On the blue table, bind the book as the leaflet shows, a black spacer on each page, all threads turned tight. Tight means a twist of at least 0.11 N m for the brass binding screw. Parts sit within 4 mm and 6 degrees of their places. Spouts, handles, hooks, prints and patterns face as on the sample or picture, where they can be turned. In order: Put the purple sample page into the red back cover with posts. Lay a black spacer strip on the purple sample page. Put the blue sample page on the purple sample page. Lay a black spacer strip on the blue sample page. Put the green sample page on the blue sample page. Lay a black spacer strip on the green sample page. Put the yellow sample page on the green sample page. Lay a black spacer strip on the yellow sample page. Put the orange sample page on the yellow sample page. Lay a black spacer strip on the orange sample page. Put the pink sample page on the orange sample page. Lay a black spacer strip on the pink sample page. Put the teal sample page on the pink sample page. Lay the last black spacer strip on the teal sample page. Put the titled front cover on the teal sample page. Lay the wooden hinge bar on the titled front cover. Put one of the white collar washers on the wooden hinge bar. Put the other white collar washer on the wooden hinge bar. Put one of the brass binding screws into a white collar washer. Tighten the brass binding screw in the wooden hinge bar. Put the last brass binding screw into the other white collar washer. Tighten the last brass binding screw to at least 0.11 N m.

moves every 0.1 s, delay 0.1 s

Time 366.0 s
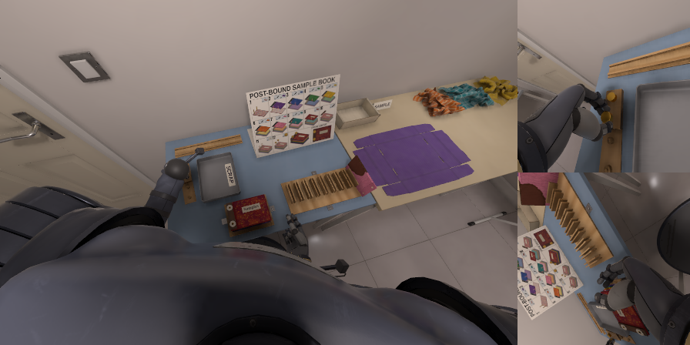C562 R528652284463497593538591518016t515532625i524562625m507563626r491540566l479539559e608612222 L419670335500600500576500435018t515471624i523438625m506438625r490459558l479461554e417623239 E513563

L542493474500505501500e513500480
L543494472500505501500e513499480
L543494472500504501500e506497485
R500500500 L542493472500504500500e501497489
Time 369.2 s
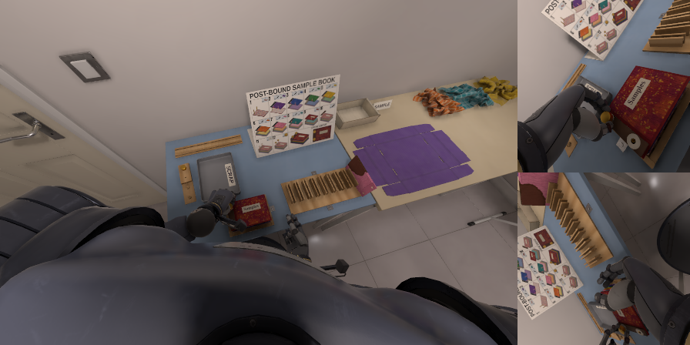C562 R528652284463497593538591518016t515532625i524562625m507563626r491540566l479539559e608612222 L472664298500600500470500405018t515471624i523438625m506438625r490459558l479462554e390606245 E513563

L501501499499551499500
L501500499499548499500
L501500500500544499500
L500500500500539499500
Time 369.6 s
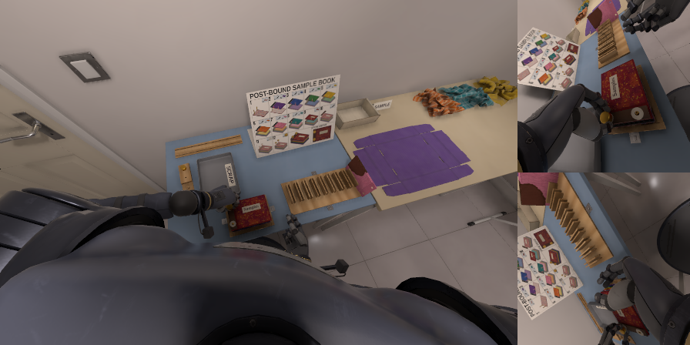C562 R528652284463497593538591518016t515532625i524562625m507563626r491540566l479539559e608612222 L473664297499600500412499452018t514471624i523439625m506437625r490459558l479462554e378589270 E513563

L500500501500537499500
L499501501499537500500
L499501501499537500500
L500500500500539500500
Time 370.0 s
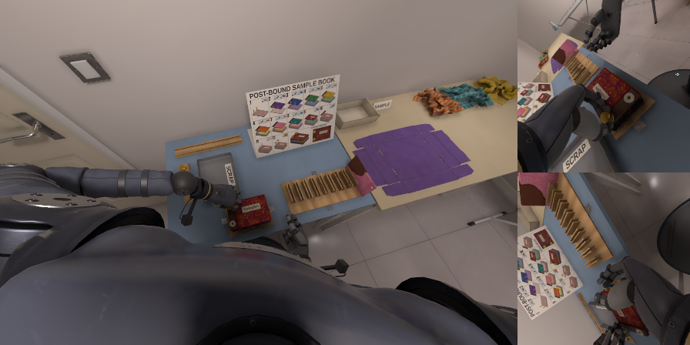C562 R528652284463497593537591518016t515532625i524562625m507563626r491540566l479539559e608612222 L472664298500600500400500507018t516471624i523438625m506437625r490459558l479462554e379580286 E513563

L499500500500544500500
L499501499499551500500
L500501499499554500500
L500501499499555500500
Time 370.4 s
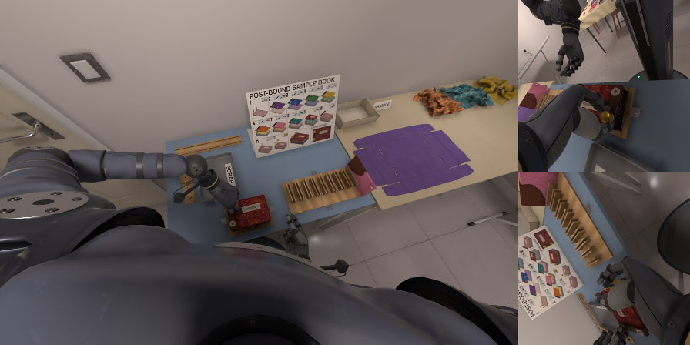C562 R528652284463497593537591518016t515532625i524562625m507563626r491540566l479539559e608612222 L471664298500600501424500565018t516470624i523438625m506436625r490459558l479462554e386582297 E513563

L500500499500555501500
L500500500500554501500
L500500500500554501500
L500500500500554500500
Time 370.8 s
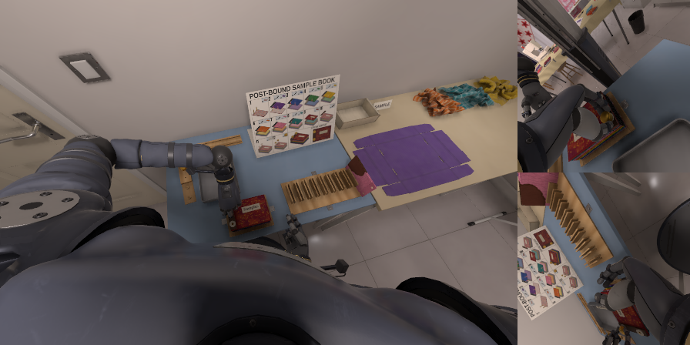C562 R528653284463497593537591518016t515532625i524562625m507563626r491540566l479539559e608612222 L471664297500600500494500600018t515471624i523438625m506437625r490459558l479462554e402588309 E513563

L500500500500554500500e539502522
L500500500500553500500
L501500500501553500500
L501500500501553500500e537490519
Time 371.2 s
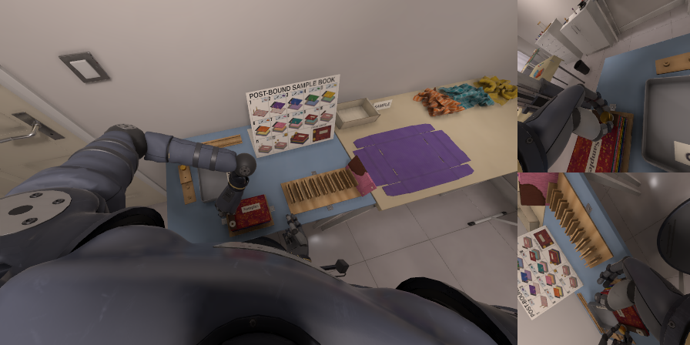C562 R528652284463497593537591518016t515532625i524562625m507563626r491540566l479539559e608612222 L471664298501600500575500567018t515471624i523439625m506437625r490459558l479462554e421589319 E513563

L501500500500554500500e542479524
L501500501500552501500e541477521
L500500501500543501500
L500500500500532500500
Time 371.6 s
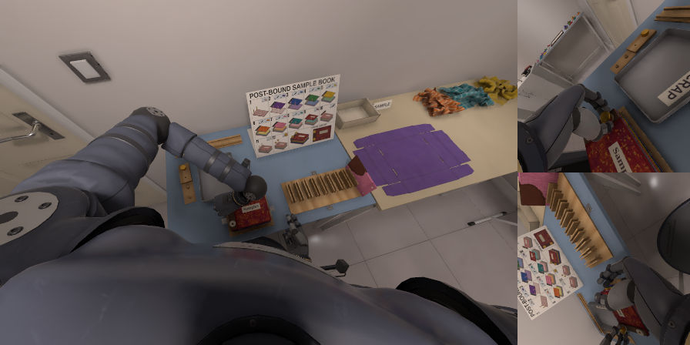C562 R528652284463497593538591518016t515532625i524562625m507563626r491540566l479539559e608612222 L472664298501600500600499503018t515471624i523438625m506437625r490459558l479462554e434583327 E513563

L500500500500517500500
hold
L500500500500500500500
L500500500500500500500
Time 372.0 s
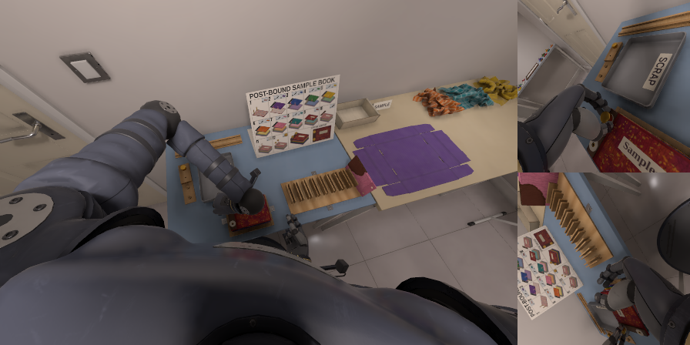C562 R528653284463497593537591518016t515532625i524562625m507563626r491540566l479539559e608612222 L472664298500600500596500473018t515471624i523439625m506437625r490459558l479462554e439581328 E513563

Lt500494498i500503499m500503499
Lt500498500i500501500m500501500
Lt500501500i500499500m500499500
Lt500502500i500498500m500498500
Lt500503500i500496500m500497500
Lt500504500i500495500m500496500
Lt500504500i500493500m500494500r500500502l500500501
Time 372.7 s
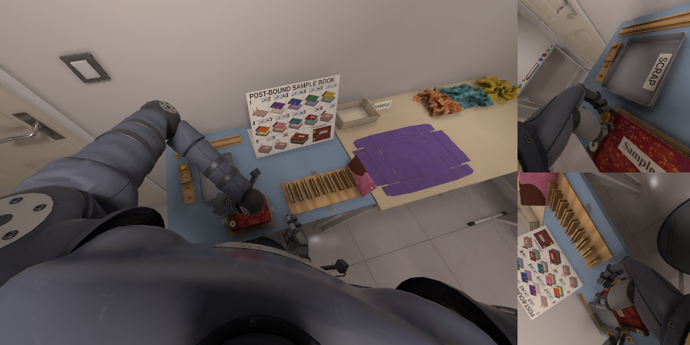C562 R528653284463497593537591518016t515532625i524562625m507563626r491540566l479539559e608612222 L472664298500600500596500473023t515474624i524436625m506435625r490459558l479462554e439581328 E513563

Lr500500504l500500502
Ll500499504
hold
L500500500500498500500i500499500r500500502l500499503
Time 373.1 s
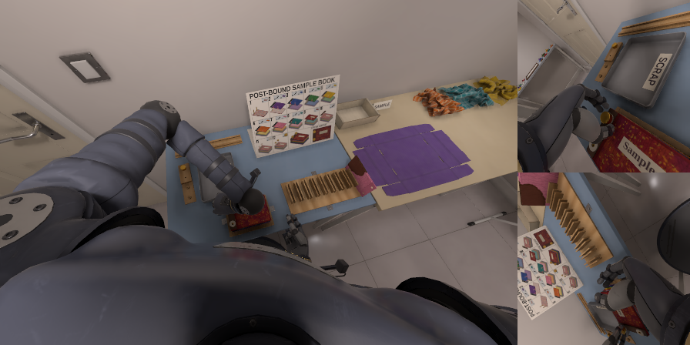C562 R528653284463497593537591518016t515532625i524562625m507563626r491540566l479539559e608612222 L472664298500600500596500473033t515477624i524430625m506429625r490459562l479462557e439581328 E513563

L500501499500485500500r500500502
L500501498500470500500
L499501498500457500500r500500502
L499501499500449500500
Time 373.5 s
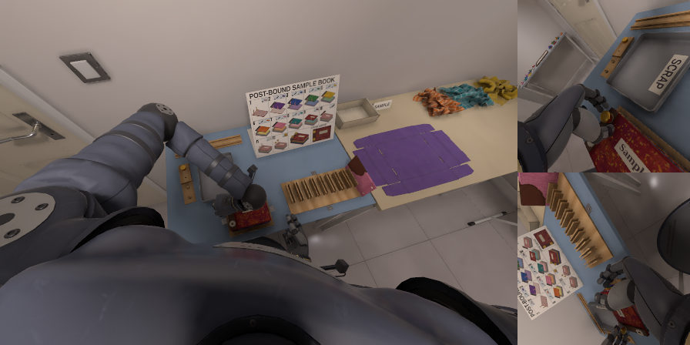C562 R528653284463497593537591518016t515532625i524562625m507563626r491540566l479539559e608612222 L472664298500600500600500495034t515477624i524429625m506429625r490459564l478461559e436583327 E513563

L500500500499445500500
L500500501499444500500
L500500500500444500500e462499487
L499500500500445500500
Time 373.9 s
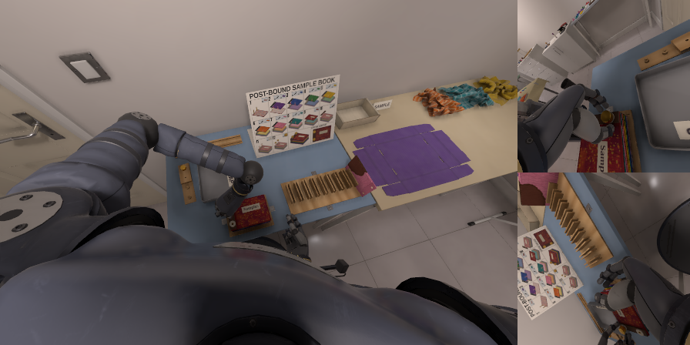C562 R528653284463497593537591518016t515532625i524562625m507563626r491540566l479539559e608612222 L472665298500600500573501568034t515478624i524429625m506429625r490459565l478461560e423585322 E513563

L500500500500445499500
L500500500500445499500
L499500499500445500500
L499500499500445500500e457490472
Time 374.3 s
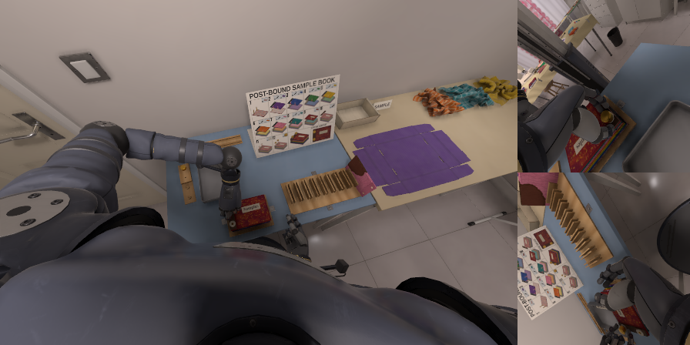C562 R528653284463497593537591518016t515532625i524562625m507563626r491540566l479539559e608612222 L472665298500600499499501600034t515478624i524429625m506429625r490459565l479461560e405585314 E513563

L500500499501445499500
L500500500501445499500
L500500499500448499500
L500500498500452500500e474493468
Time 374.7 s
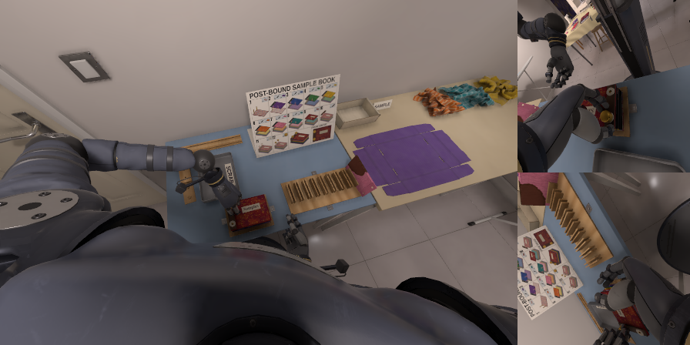C562 R528652284462497593537591518016t515532625i524562625m507563626r491540566l479539559e608612222 L471664298499600500426500567034t515478624i524429625m506429625r490459565l479461560e388580301 E513563

L501500498501456500500e479502465
L502499498501460499500e483508463
L501499498501463499500
L501499499501464500500
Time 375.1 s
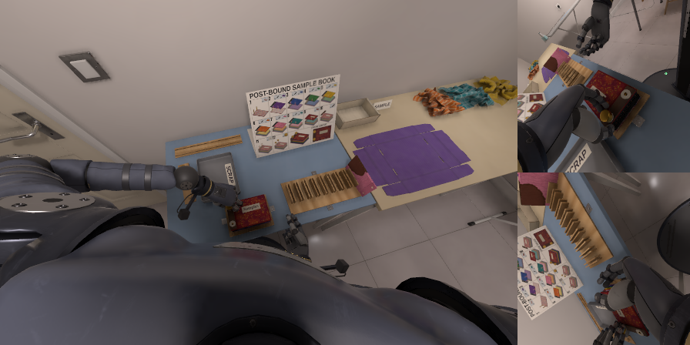C562 R528652284462497593537591518016t515532625i524562625m507563626r491540566l479539559e608612222 L471664298500600499400500507034t515478624i524429625m506429625r490459565l479461560e379580287 E513563

L501500499501463500500
L502500499500461500500e500525456
L502500499501456500500
L501500500501449500500
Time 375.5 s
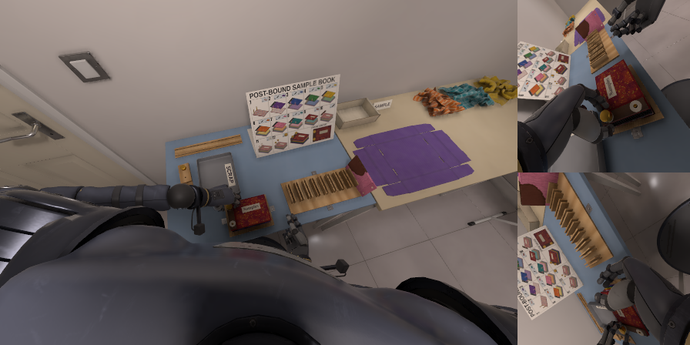C562 R528652284463497593538591518016t515532625i524562625m507563626r491540566l479539559e608612222 L472664297500600499412500453034t515478624i524429625m506429625r490459565l479461560e377587271 E513563

L501499500501445500500e530547436
L501499500501443501500
L501499500501443502500e559548438
L501499499500444501500
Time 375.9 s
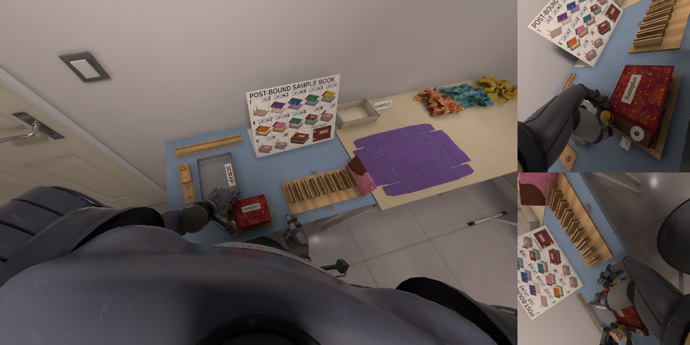C562 R528652284463497593538591518016t515532625i524562625m507563626r491540566l479539559e608612222 L472664298501600499480500402034t515478624i524429625m506429625r490459565l479461560e395610239 E513563

L501499499500451501500
L501500499500462501500
L502500499500476501500e536514488
hold
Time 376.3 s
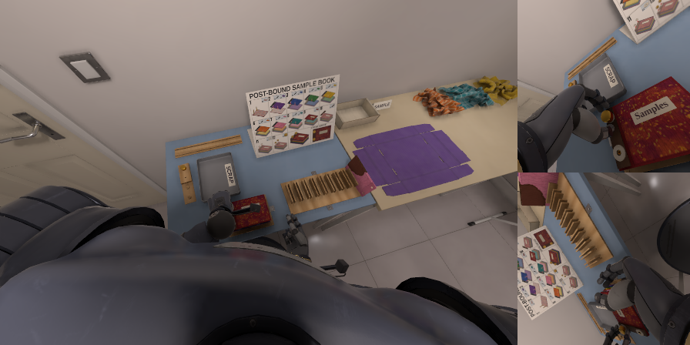C562 R528652284463497593537591518016t515532625i524562625m507563626r491540566l479539559e607612222 L471665298501600500540500408034t515478624i524429625m506429625r490459565l479461560e414619227 E513563

hold
hold
Lm500501500
Lt500492500i500509500m500509500
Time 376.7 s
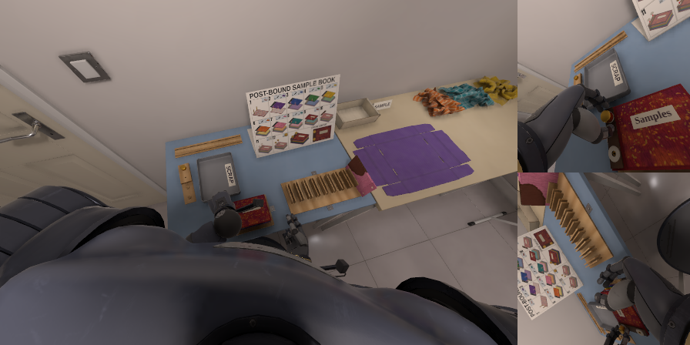C562 R528652284463497593538591518016t515532625i524562625m507563626r491540566l479539559e608612222 L472664297500600500547500412034t515478624i524429625m506429625r490459565l479461560e418620226 E513563

Lt500498500i500501500m500501500
Lt500493499i500503499m500503499r500500499l500500499
Lt500497500i500505500m500505500r500501501l501500500
Li500504500m500505500
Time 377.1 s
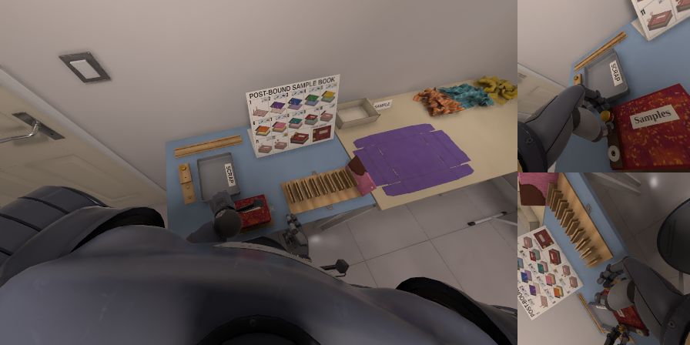C562 R528652284463497593537591518016t515532625i524562625m507563626r491540566l479539559e608612222 L472664297500600500547500412026t515473624i524432625m506433625r490459565l478461559e418620227 E513563

Lt500503500i500504500m500504500
Lt500498500i499500500m500501500
L500500500t500494498i499502499m500503498r500499498l500500499
Lt501489498i499504499m500505498r500500497l500500497
Li500505499m500505498
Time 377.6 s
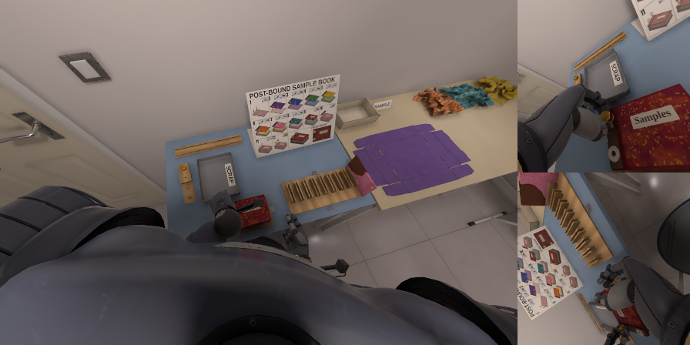C562 R528652284463497593537591518016t515532625i524562625m507563626r491540566l479539559e608612222 L472664297500600500547500412020t515471624i523436625m506437625r491460565l479461559e418620227 E513563

L500500500500510500500i500505499m500505498r500500497l501500497
L500500501500525500500t501490498i499506499m500506498r500500497
L500500501500540500500l501500498
L500500501500550499500t500490497r499500497l500500498e433467542
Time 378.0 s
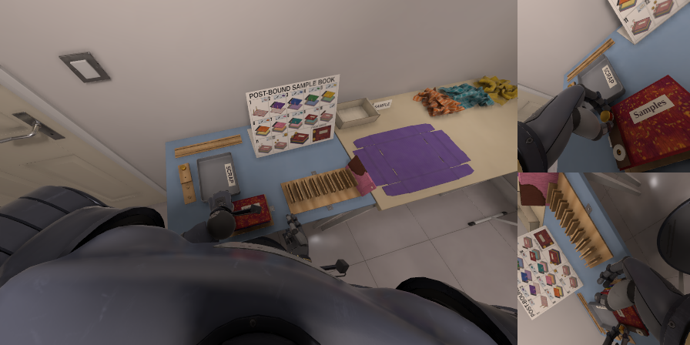C562 R528652284463497593537591518016t515532625i524562625m507563626r491540566l479539559e608612222 L471664298500600500524500403018t515470624i524437625m506438625r491460561l480461555e411618229 E513563

L500500500500555499500
L500500500500556500500t500489497r500500497l500500498
L501500500500556500500
L501500499499556499500
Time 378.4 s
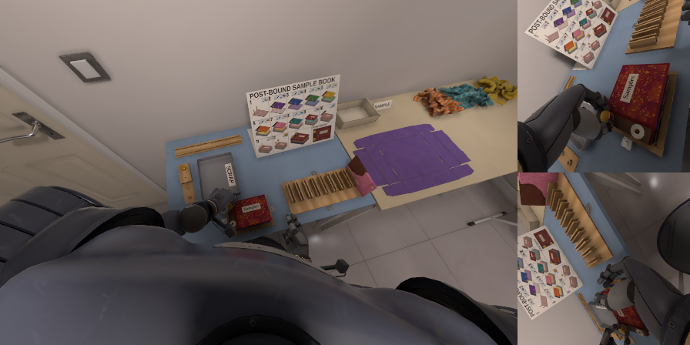C562 R528652284463497593538591518016t515532625i524562625m507563626r491540566l479539559e608612222 L472664298499600500446500416018t515470624i523437626m506438625r490461558l479461553e385602250 E513563

L500500499499551499500r499499499l500499499
L500500500499543499500t501491498i500504499m500504499
L500500500500539499500t501490497i500505498m500505498r500499499l500499499
L500500500500538499500r500498499l500499499
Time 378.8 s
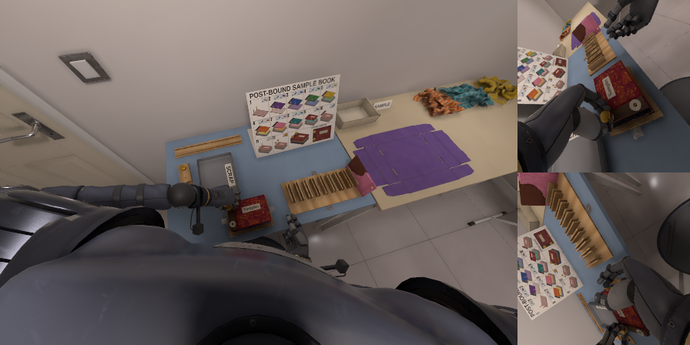C562 R528652284463497593538591518016t515532625i524562625m507563626r491540566l479539559e608612222 L472664297500600500404500472018t515470624i524437626m506438625r490460557l479460552e377585274 E513563

L500500500500537500500i499505498
L500500500499536500500t500490497l500499499
L500500500499540500500
L501500499500547500500r500499499l500499500
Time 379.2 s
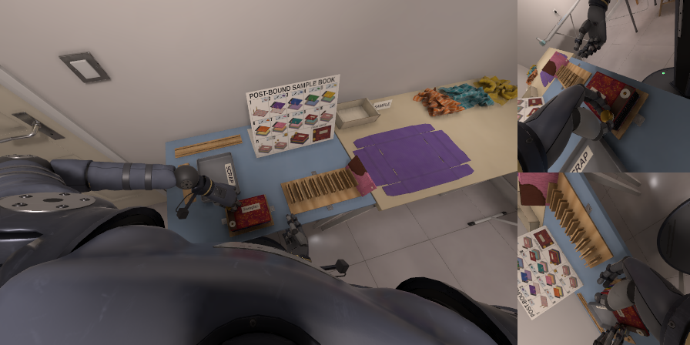C562 R528652284463497593537591518016t515532625i524562625m507563626r491540566l479539559e608612222 L471665298500600500406500533018t516470624i524436625m506438625r490458556l478459551e381580291 E513563

L501500499500552500500
L501499499499555500500
L501499499499556500500
L501499499500556500500t498494499i499504499m500503499
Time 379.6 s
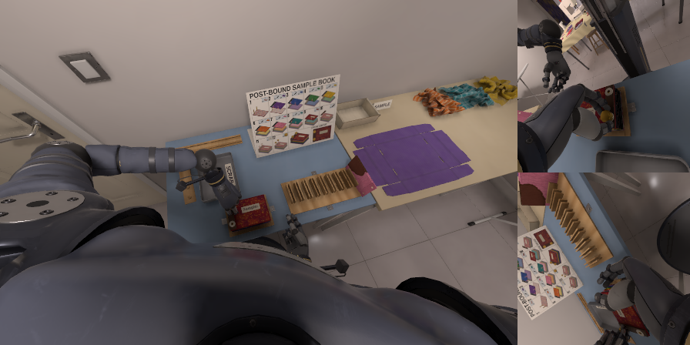C562 R528652284463497593538591518016t515532625i524562625m507563626r491540566l479539559e608612222 L471664298501600500448500585018t516470624i524437625m506438625r490457556l478458551e390584300 E513563

L501499499500556501500t498493499i499505499m500504499e543509531
L501500499500556501500t498491498
L501500500500557500500t499489497m500505498
L501500500500557500500i499505498
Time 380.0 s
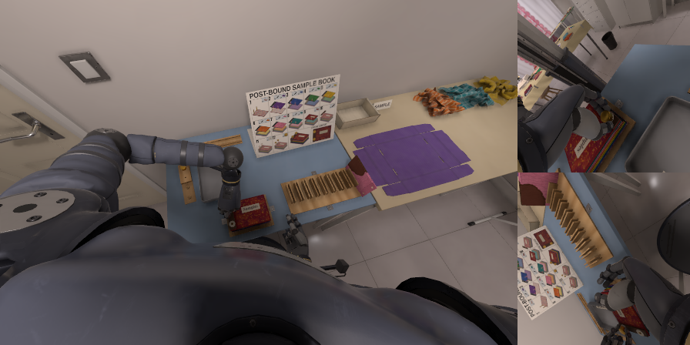C562 R528652284463497593537591518016t515532625i524562625m507563626r491540566l479539559e608612222 L471664298501600500527500596018t515470624i524437625m506438626r490457556l478458551e407588313 E513563

L501500499501556500500e540500519
L501499499501556500500
L501499499501556500500e540488519
L501500500501556500500
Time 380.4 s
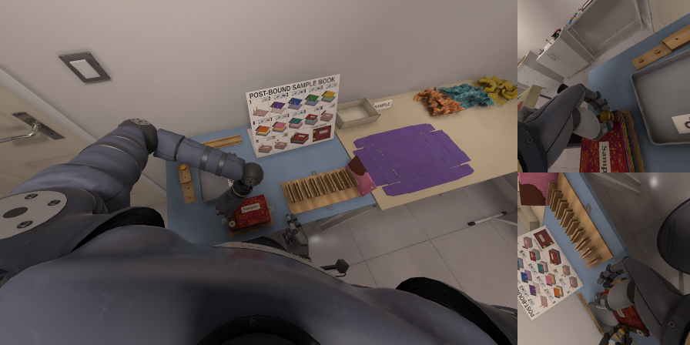C562 R528652284463497593537591518016t515532625i524562625m507563626r491540566l479539559e608612222 L471664298501600499590500544018t515470624i524437625m506438625r490457556l478458551e423588321 E513563

L501499500500551500500
L500499500500539501500
L500499500500525501500
L500500500500512500500t500492498i500505499m500504498
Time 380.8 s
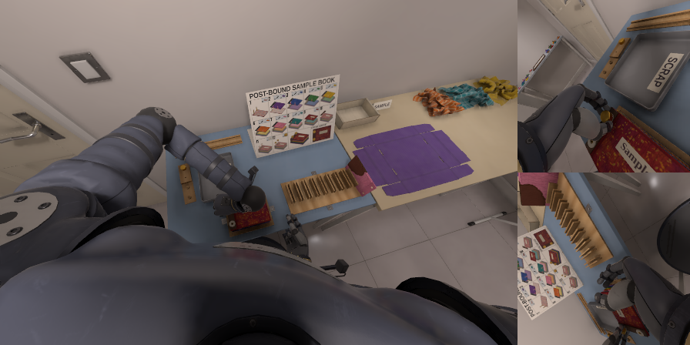C562 R528653284463497593537591518016t515532625i524562625m507563626r491540566l479539559e608612222 L471665298500600500598500479018t515470624i523437625m506438625r490457556l478458551e436584326 E513563

Lt500493498i500504499
Lm500504499
L500499500
Lt500496499i499502499m500502499
Lt500499500i500501500m500500499
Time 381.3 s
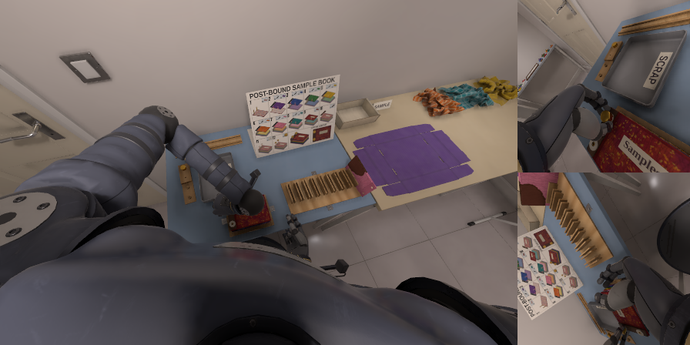C562 R528652284463497593537591518016t515532625i524562625m507563626r491540566l479539559e608612222 L471665298500600499596500473019t515471624i524437625m506437626r490457556l478458551e437584327 E513563

Lt500501500i500499500m500499500
Lt500502500i500497500m500497500
Lt500504500i500496500m500496500
Lt500506500i500494500m500493500r500501502l500501501
Lt500504500r500501504l500502504
Ll501503504
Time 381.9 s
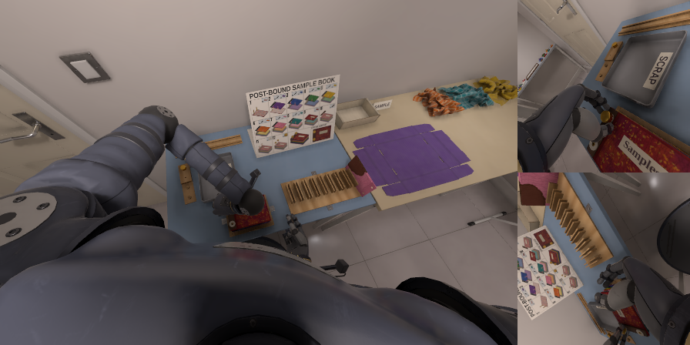C562 R528653284463497593537591518016t515532625i524562625m507563626r491540566l479539559e608612222 L472664298500600500596500473028t515475624i524432625m506432625r490458556l478458551e437583327 E513563

Lr500501506l501501505
Li500499500r500500504
L500500500500492500500r500500503l500500503
L500501500500477500500m501500500r500500502
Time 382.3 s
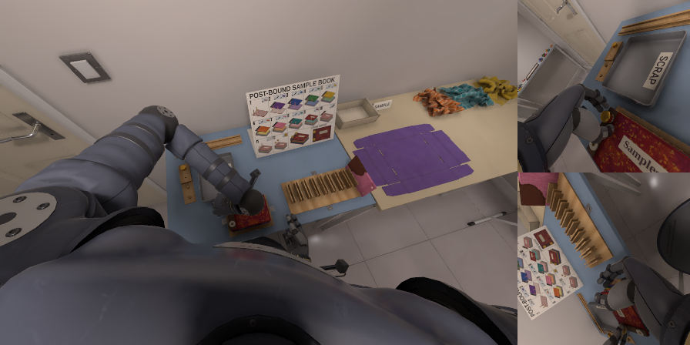C562 R528653284463497593537591518016t515532625i524562625m507563626r491540566l479539559e608612222 L472664298500600500596500473033t514477624i524429625m506429626r490459563l479461557e437583327 E513563

L500501500500463500500l500500502
L499500500500452500500r500500502
L499500500500446500500r500501501e472504491
L500500500500445500500r500501501
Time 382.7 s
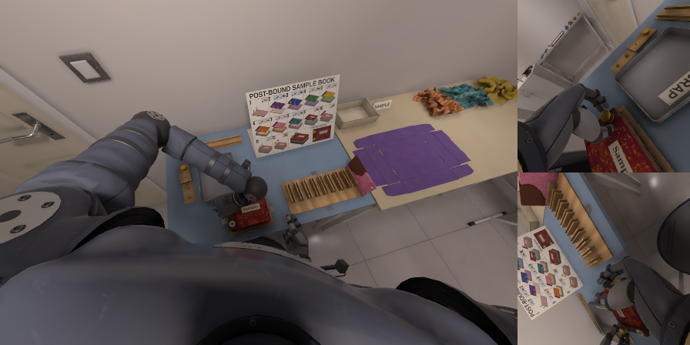C562 R528653284463497593537591518016t515532625i524562625m507563626r491540566l479539559e608612222 L471665298500600500597500522034t514477624i524429625m507429626r490459565l478461559e430586324 E513563

L500500500500445500500
L499500500500445500500
L499500500500444499500
L500500500500444499500e457495479
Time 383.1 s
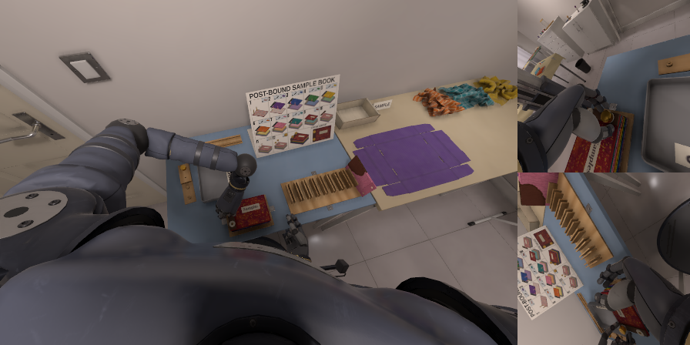C562 R528652284463497593537591518016t515532625i524562625m507563626r491540566l479539559e608612222 L471665297500600500549500587034t514477624i524429625m507429626r490460566l478461559e416587318 E513563

L500500500500445500500
L500500500500445500500
L500500499500445499500
L500500499500445499500
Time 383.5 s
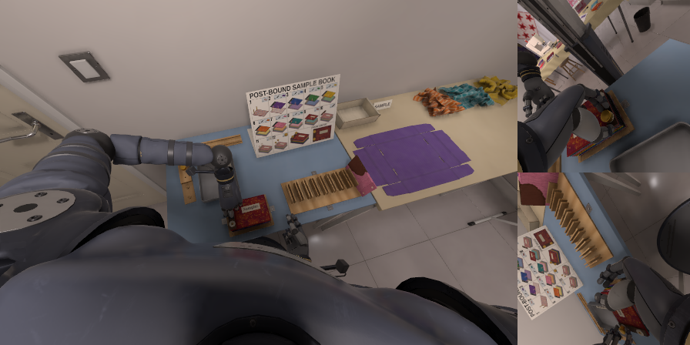C562 R528652284463497593537591518016t515532625i524562625m507563626r491540566l479539559e608612222 L472664298499600500469500595034t514477624i524429625m507429626r490460566l478461559e398585308 E513563

L499500499501446499500
L500500499501449500500
L501500499501452499500e477493469
L501500499501457499500e482502465
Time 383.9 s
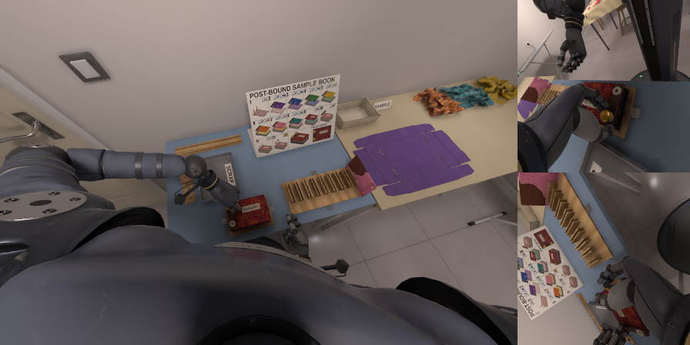C562 R528652284462497593538591518016t515532625i524562625m507563626r491540566l479539559e608612222 L471665298499600500410499544034t514477624i524429625m507429626r490460566l478461559e384580295 E513563

L501499498500462499500e486509462
L501499498500464500500
L501500498501463500500
L502500499501462500500
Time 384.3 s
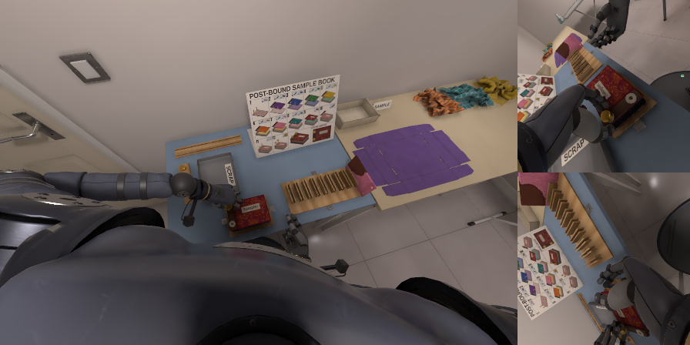C562 R528653284463497593538591518016t515532625i524562625m507563626r491540566l479539559e608612222 L471665298500600499401499485034t514477624i524429625m507429626r490460566l478461559e377583280 E513563

L502500499501459500500
L502500500501452500500e515539438
L501499500501446500500
L499499499501444501500
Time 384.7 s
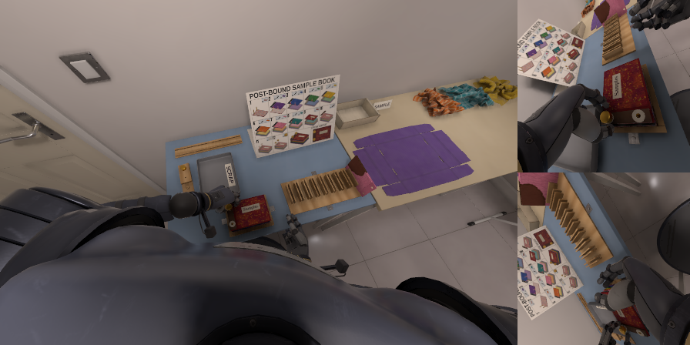C562 R528653284463497593538591518016t515532625i524562625m507563626r491540566l479539559e608612222 L472665298501600499428500431034t514477624i524429625m507429626r490460566l478461559e379594260 E513563

L500499500501443502500e559548430
L501500500500443502500
L501499500500447501500
L501499499500457501500e564523469
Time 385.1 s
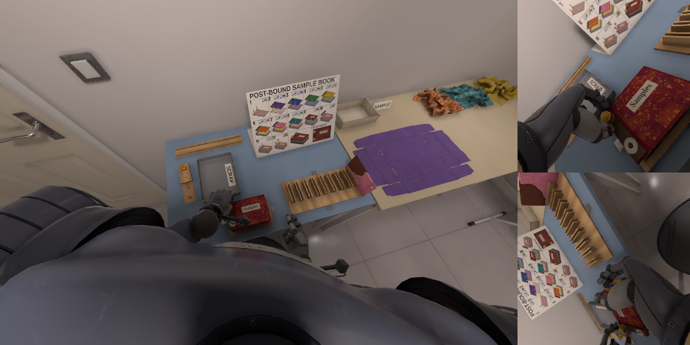C562 R528652284463497593538591518016t515532625i524562625m507563626r491540566l479539559e608612222 L471665298501600500503499400034t514477624i524429625m507429626r490460566l478461559e402613231 E513563

L501499499500470501500
L501500500500485501500
hold
hold
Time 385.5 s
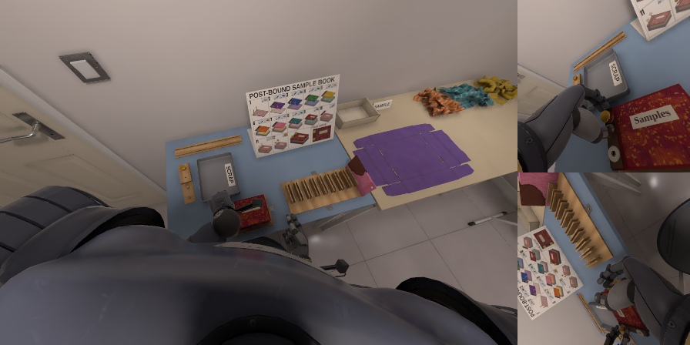C562 R528652284463497593537591518016t515532625i524562625m507563626r491540566l479539559e607612222 L471665298501600500547500412034t514477624i524429625m507429626r490460566l478461559e421620222 E513563

hold
Lt501494500i500505500m500506500
Lt501490500i500511500
Lt500495500m500506500
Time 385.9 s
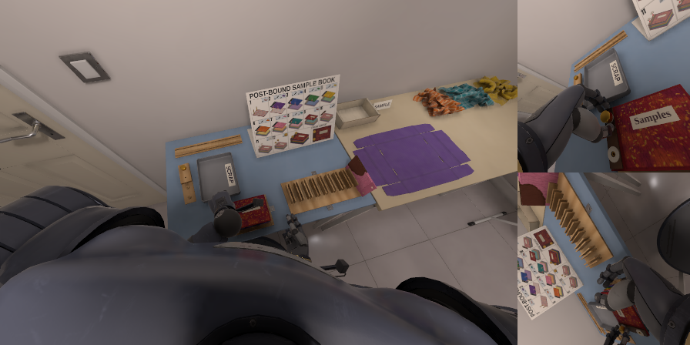C562 R528652284463497593537591518016t515532625i524562625m507563626r491540566l479539559e608612222 L471665298500600500547500412028t515474624i524432625m507432626r490460566l478461559e422620222 E513563

Lt500499500i499505500m500506500
Lt500497499i499499500m500502499
Lt501492498i499501499m499502498r500500498l501500498
Lt501490497r500500497
Lt501492498i500502499l501500497
